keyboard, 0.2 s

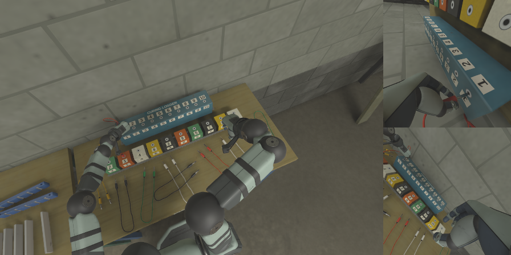R 92 681 330, 0 100 0, -38 0 93, 15, tips 13 20 104, 12 59 106, 5 36 62, -8 34 55. L -442 959 510, -48 72 50, -74 -4 -67, 3, tips 12 -28 105, 13 -49 106, 6 -38 54, -8 -36 48. Base. Camera 1915, -6 89 46, 100 6 0

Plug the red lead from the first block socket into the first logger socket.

R> x1 L> x3 thumb 1 -4 -1 index 0 2 -1 middle 0 0 -1 ring 0 0 -1
